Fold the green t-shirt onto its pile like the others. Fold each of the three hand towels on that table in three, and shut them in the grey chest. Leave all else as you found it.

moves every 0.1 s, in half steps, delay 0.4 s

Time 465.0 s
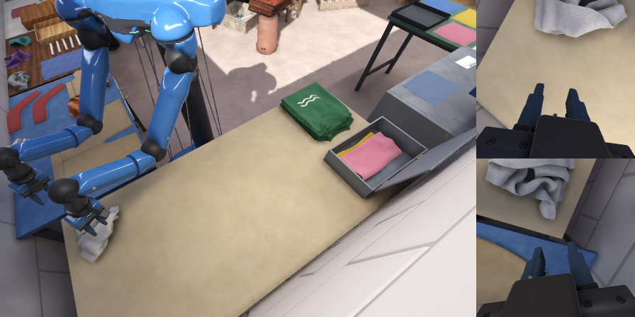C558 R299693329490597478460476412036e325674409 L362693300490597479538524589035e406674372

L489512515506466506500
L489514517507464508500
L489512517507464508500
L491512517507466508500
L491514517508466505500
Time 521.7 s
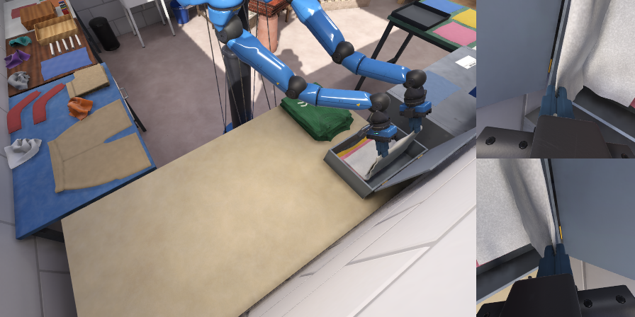C558 R642699373533580450545441433005e553661440 L687699403533580451455560567004e614657492

hold
hold
hold
L502498502
hold
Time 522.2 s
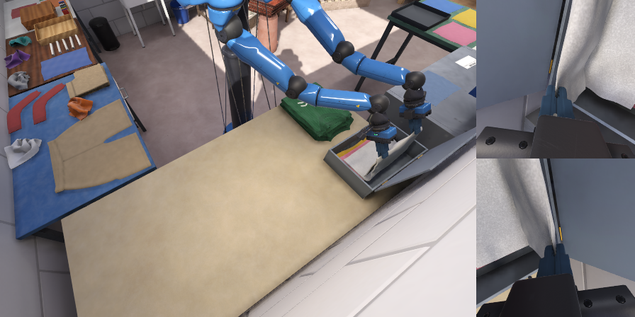C558 R642700373533580450545440433005e553661440 L687699402533580450455560566004e614657492

hold
hold
hold
L498500500
hold
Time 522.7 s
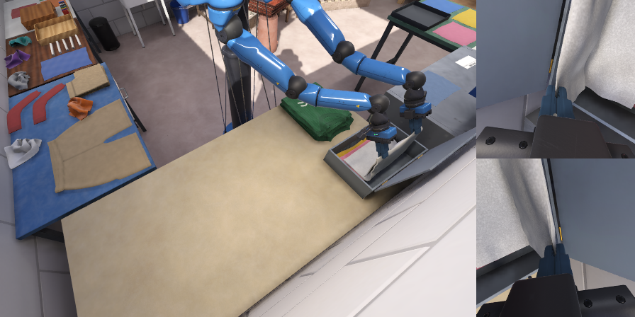C558 R642700373533580450545440433005e553661440 L687699403533580450455560566004e615657492

hold
hold
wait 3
R496504506502500502500 L496502506502500502500
R491508513506500504500 L491508513506500506500
R487516519511500507500 L487516519511500507500
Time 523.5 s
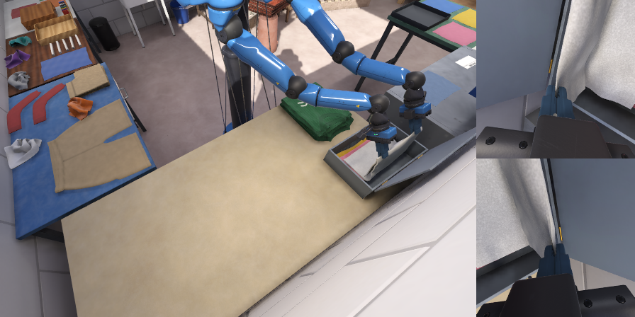C558 R642700373533580450545440433005e553661440 L687699403533580450455560566004e614657492

R484522521513500509500 L486522523513500509500
R484524523513498509500 L484524523513500509500
R486526523511498507500 L484524523511500507500
R486526521511500507500 L484526523510500505500
R486526521511500507500 L486528521511500507500
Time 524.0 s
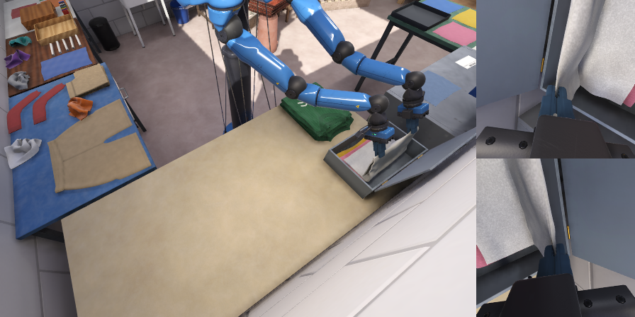C558 R640703376529585456547447429005e553661440 L684703406529585456453553571004e614657492

R486524521511500507500 L486526521509500507500
R486526521511500507500 L486526521509500507500
R484526521511500507500 L486528521511500507500
R486526523510500505500 L486526521511500507500
R486528521510500505500 L486526521511500507500
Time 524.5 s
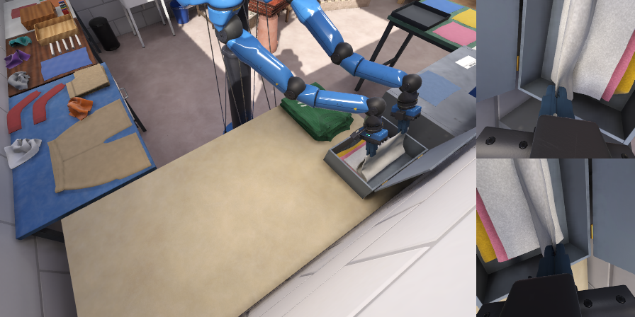C558 R636710382524590464550457425005e552663441 L681709412524590464450543575004e614659493

R485526519509500507500 L488526521510500505500
R489520517506500506500 L489520517508500505500
R493514513506500504500 L491514513506500504500
R494506506 L496506506
hold
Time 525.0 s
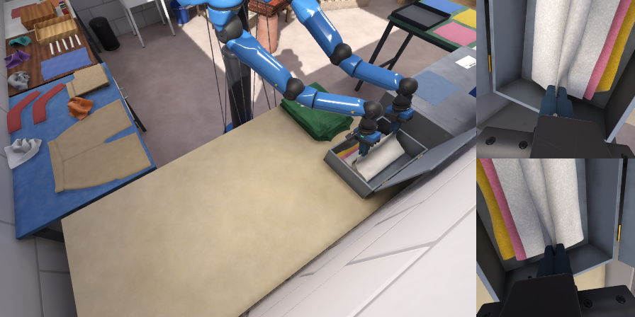C558 R632717387519594473552467422005e551665441 L677717417518594472447533578004e613661494

hold
hold
R498504502502500502500 L496504504502500502500
R496510506 L494510506
R493514511504500502500 L493514511504500504500
R491518515504500504500 L491518513504500504500
